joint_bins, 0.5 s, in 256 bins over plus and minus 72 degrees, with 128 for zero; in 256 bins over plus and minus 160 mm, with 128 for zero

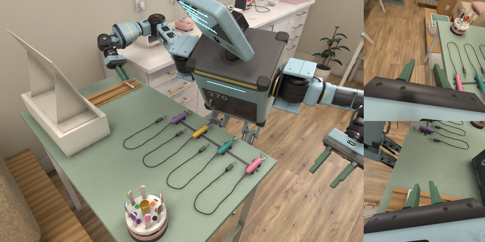R joints 102 129 -78 106 -31 89 -126, 219 -525 87, 20 71 -67, 95 3 32, 24. L joints 122 97 -66 124 -80 59 4, 475 401 172, 69 -32 -65, -43 -90 0, 47. Torso joints 308. Base. Camera 1007 271 685, -67 -39 -63, -50 86 0

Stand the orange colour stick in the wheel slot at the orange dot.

118 129 116 111 130 133 140 56 128 128 128 128 128 128 128 110 128 128 128 128
